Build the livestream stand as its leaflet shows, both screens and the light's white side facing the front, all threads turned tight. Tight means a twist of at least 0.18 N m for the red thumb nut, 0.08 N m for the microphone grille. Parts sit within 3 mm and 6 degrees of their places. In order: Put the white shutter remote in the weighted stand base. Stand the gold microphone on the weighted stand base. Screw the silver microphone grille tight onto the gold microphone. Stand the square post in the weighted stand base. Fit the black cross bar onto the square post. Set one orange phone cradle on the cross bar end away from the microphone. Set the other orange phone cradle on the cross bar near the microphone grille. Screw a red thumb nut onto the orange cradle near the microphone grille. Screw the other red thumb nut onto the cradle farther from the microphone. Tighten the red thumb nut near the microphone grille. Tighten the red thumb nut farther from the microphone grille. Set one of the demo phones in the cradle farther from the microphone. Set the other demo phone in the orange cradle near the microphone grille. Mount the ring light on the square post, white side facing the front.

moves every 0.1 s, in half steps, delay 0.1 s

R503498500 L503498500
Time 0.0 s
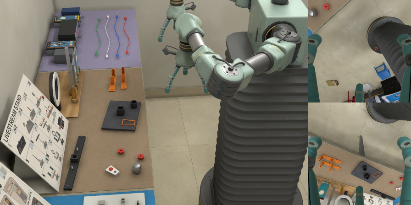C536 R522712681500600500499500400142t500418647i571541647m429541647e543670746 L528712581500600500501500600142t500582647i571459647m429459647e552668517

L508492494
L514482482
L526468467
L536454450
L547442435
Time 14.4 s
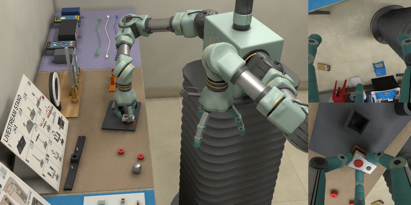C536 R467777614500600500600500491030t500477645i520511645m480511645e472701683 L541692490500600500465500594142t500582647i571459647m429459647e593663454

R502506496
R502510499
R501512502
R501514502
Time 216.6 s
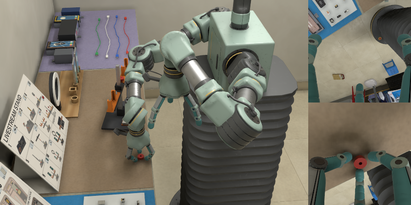C536 R483784559505599516577486562035t500476646i522513646m478513647e485706618 L512692507500600500492500600142t500582647i571459647m429459647e552663458

Rm504497500
Rt500504500i496498500m504497500
Rt500505500i496498500m504498500
Rt500505500i496498500
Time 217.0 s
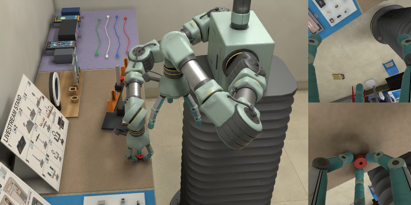C536 R483784559504599516577487562026t500479647i518511647m483510647e485706618 L512692506500600500492500600142t500582647i571459647m429459647e552663458

Rt500507497i491495496m509495495
Rt500516491i480488487m521488486
Rt500515492i481489488m520489488
Rt500518490i477488485m524487484
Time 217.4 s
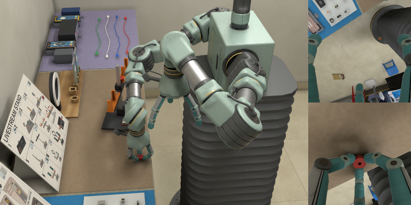C536 R483785559505599516577486562019t500482645i516508645m485508646e485706618 L512692506500600500492500600142t500582647i571459647m429459647e552663458

Rt500525485i469484477m532482475
Rt500527483i467483474m534481471
Ri467483474m535481471
Rm535480470
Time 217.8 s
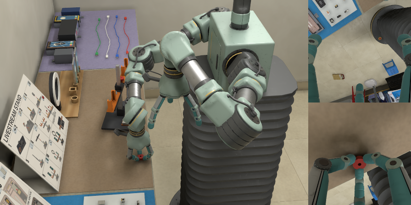C536 R483785559505599516577486562018t500483645i515507644m485508645e485706618 L512692506500600500492500600142t500582647i571459647m429459647e552663458

hold
R502490503
R502476503
R500454503500494500500
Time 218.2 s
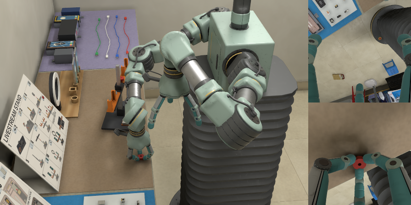C536 R484784560505598517577486562018t500483645i515507644m485508645e485706618 L512692506500600500492500600142t500582647i571459647m429459647e552663458

R501434504497484500500
R499416508497472500500e483446517
R496400518496464501500
R491388526496458501500
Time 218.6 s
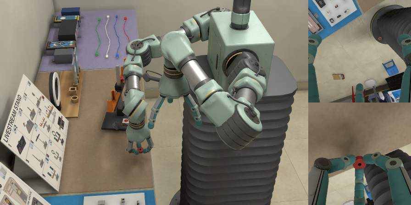C536 R483772560503599515569487571018t500483645i515507644m485508645e482697620 L512692506500600500492500600142t500582647i571459647m429459647e552663458

R488384538497454500500i467484474
R483386549497452500500
R477394561497452500500
R472402571497452500500
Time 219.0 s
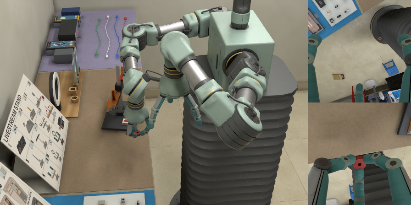C536 R480754567499599514548488587018t500483645i514508644m485508645e478682629 L512692506500600500492500600142t500582647i571459647m429459647e552663458

R468410579498452501500
R465418589500452500500
R463424593500452500500
R461432597500452500500
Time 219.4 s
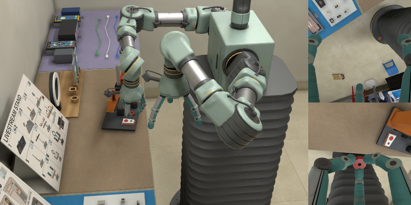C536 R474740581495599512522489597018t500483645i514508644m485508645e476670643 L512692507500600500492500600142t500582647i571459647m429459647e552663458

R460436599501452502500
R460442602501452502500e510456601
R458444603502452503500i467485474m536480469
R458454606502452503500
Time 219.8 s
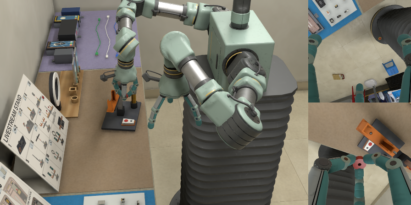C536 R466731597491599510495489599018t500483645i514508644m485508645e477661660 L512692506500600500492500600142t500582647i571459647m429459647e553663458

R454466608502452503500
R458496601504454502500
R466534583504454502500
R478560559504460502500
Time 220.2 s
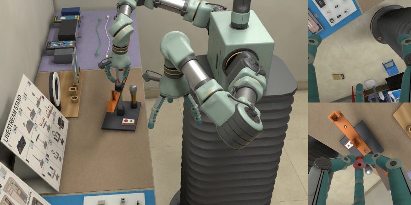C536 R459729613487599509469488594018t500483644i514508644m484508645e481658676 L512692507500600500492500600142t500582647i571459647m429459647e553663458

R489568533502470503500
R496554515501480502500
R501532504
hold
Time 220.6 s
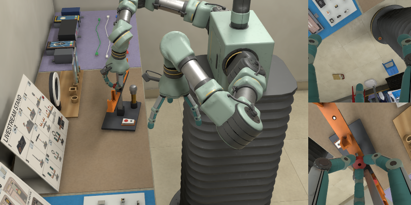C536 R457739617485599508456486589018t500483644i514508644m484508645e480663679 L512692506500600500492500600142t500582647i571459647m429459647e553664458

hold
hold
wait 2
R502498503499500498500
R502498503499500496500
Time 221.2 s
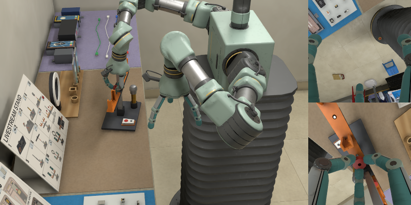C536 R457739617485599508456486589018t500483644i514508644m484508645e480664679 L512692507500600500492500600142t500582647i571459647m429459647e553663458

hold
R502502503499500496500
R503506500t499525484i468485475m537481468
R501512502
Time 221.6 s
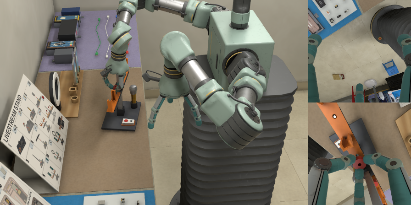C536 R457740617487599507456488589018t500483644i514508644m484508645e480664679 L512692506500600500492500600142t500582647i571459647m429459647e553664458

R501516502
R501516502
R501516502
hold
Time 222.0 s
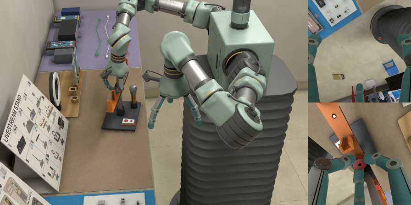C536 R457742617488599507456488589018t500484644i514508644m485508645e480666679 L512692506500600500492500600142t500582647i571459647m429459647e553664458

hold
hold
hold
R502498503500510500500t499525485
R501498502500520500500
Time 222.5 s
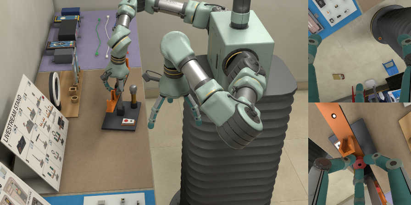C536 R457743617488599507456488589018t500484644i514508644m485508645e480667679 L512692506500600500492500600142t500582647i571459647m429459647e553664458

R501498502500528500500
R503498500500528500500t499519490i474488483m530484478
R503498500500520500500t500507497i490496495m511494494
Rt500499500i500501500m499500500
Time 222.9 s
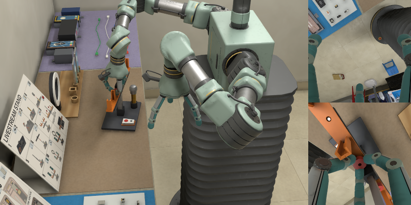C536 R457743617489599509469488594018t500483644i515508645m485509645e479667678 L512692506500600500492500600142t500582647i571459647m429459647e553664458

Rt500498500i501501500m498501500
R501498502498502501500t500498500i501501500m498501500
Rm499500500
R502498503i500500499
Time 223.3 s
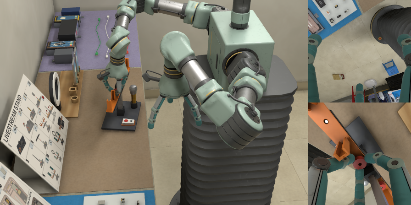C536 R457743616489599509472488595024t500481645i517510645m482510646e479668678 L512692506500600500492500600142t500582647i571459647m429459647e553664458

hold
Rt500498500i502502500m497501500
R506500498502494503500t500495501i504503501m495503500
R508502494502488506500t500494501i505503501
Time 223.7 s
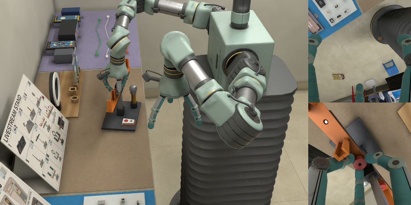C536 R457744617489599509472488595027t500479645i518511645m480511646e479668678 L512692506500600500492500600142t500582647i571459647m429459647e553664458

R511504492504484509500t500492501i507504501m495504500
R514504492503482510500m496503501
R515506494503482510500t500493501i506503501m495503501
R517508493503482510500t500494501
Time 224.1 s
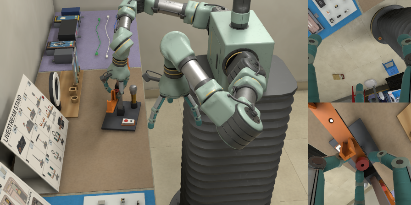C536 R458744615483598510464485592042t500472646i525515646m475515646e479667676 L512692506500600500492500600142t500582647i571459647m429459647e553663458

R515508494503482510500t500490501i506503501m495503500
R515508494503484510500t500492500
R512504496502488506500t500497500i503502500m497502500
Rt500501500
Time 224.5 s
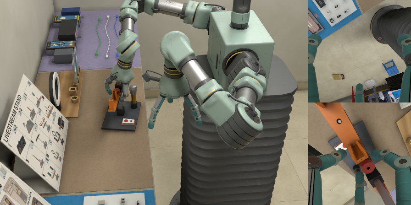C536 R460746614477597509457481588056t500462647i530517647m470517647e479667675 L512692506500600500492500600142t500582647i571459647m429459647e553663458

hold
hold
hold
R514498512
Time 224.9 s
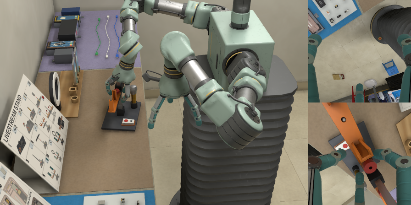C536 R461746613476597509455481587056t500464647i531518647m469518647e479667675 L512692506500600500492500600142t500582647i571459647m429459647e553663458

R524496520
R526496526
R521496527
R516498526
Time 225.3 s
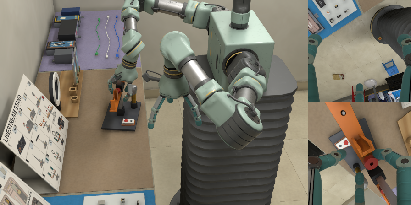C536 R464746616476597509455481587058t500464647i533518647m469518647e480666678 L512692506500600500492500600142t500582647i571459647m429459647e553663458

R515498524
R518498522i495500499
R522498517
R527498510i492499499
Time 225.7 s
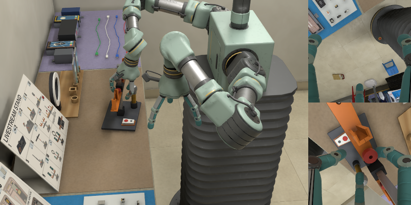C536 R465746620476597509455481587060t500464647i536520647m469518647e481666681 L512692506500600500492500600142t500582647i571459647m429459647e553663458

R530498504i491498499
R528498495i491496498
R525498490i492494498
R514498482
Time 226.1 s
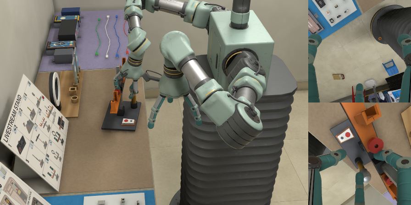C536 R470746620476597509455481587055t500464647i528519646m469518647e481666681 L512692507500600500492500600142t500582647i571459647m429459647e553664458

R504498482i499497500
R495498479i501496500
R489498481i502497501
R484498482i505497501
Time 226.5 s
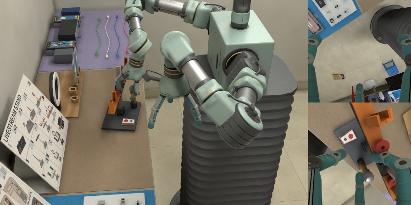C536 R470746617476597509456481587052t500464647i522519645m469518647e480666678 L512692507500600500492500600142t500582647i571459647m429459647e553664458

R480498482i508498502
R476500487i510498502
R473500492i512499502
R472502498i516501503
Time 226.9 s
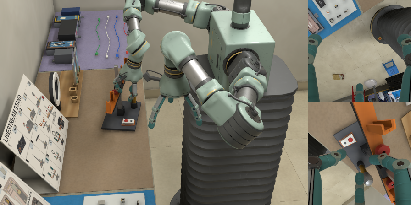C536 R467746615476597509456480587048t500464647i517516643m469518647e479666676 L513692507500600500492500600142t500582647i571459647m429459647e553664458

R471502504i521502504
R477502509i525504505
R486504515i528505506
R495506521i529509506
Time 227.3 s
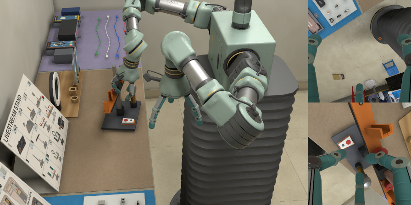C536 R465745615476597509455480587049t500464647i524507643m469518647e479666676 L513692506500600500492500600142t500582647i571459647m429459647e552663458

R500506527i528512505
R503504532i519517503
R511498526i495505500
R518494519i484500499
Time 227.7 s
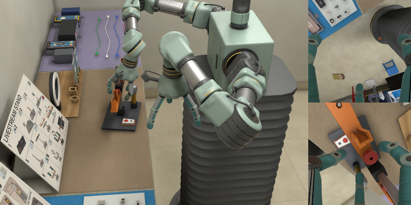C536 R464746619476597509455481587067t500464647i548521648m469518647e480666680 L512692507500600500492500600142t500582647i571459647m429459647e552663458

R523494511i484497498
R523496505
R526498501i494497499
R525500497i492496499
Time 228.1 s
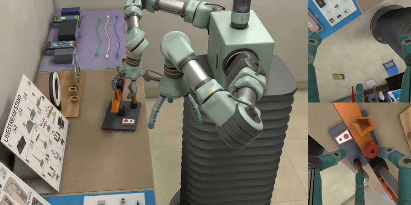C536 R467746620476597509455481587061t500464647i537522648m469518647e481666681 L512692506500600500492500600142t500582647i571459647m429459647e553664458

R524498493i492494498
R517498486i492493498
R508498480i495493498
R497498478i498494499
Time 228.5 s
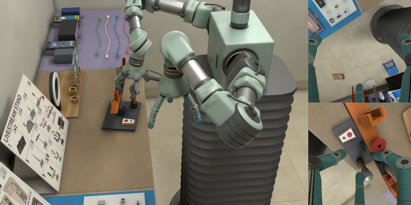C536 R470746619476597509455481587055t500464647i527520646m469518647e480666680 L512692507500600500492500600142t500582647i571459647m429459647e553664458

R488498476
R483498480i503495501
R480500482i507497502
R477500489i510497502
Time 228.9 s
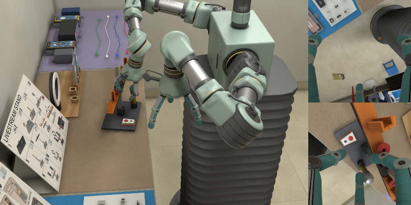C536 R469746615476597509456481587050t500464647i521517644m469518647e479666677 L512692507500600500492500600142t500582647i571459647m429459647e553664458

R474500494i513498503
R473502500i516500504
R471502504i519504504
R469504505i519508505
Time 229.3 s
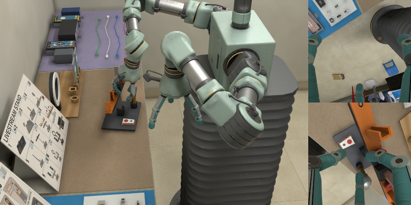C536 R465746614476597509455481587050t500464647i526506644m469518647e479666676 L513692506500600500492500600142t500582647i571459647m429459647e553663458

R471502504i518510504
R483498500i503507501
R494496499i494503499
Ri491502499
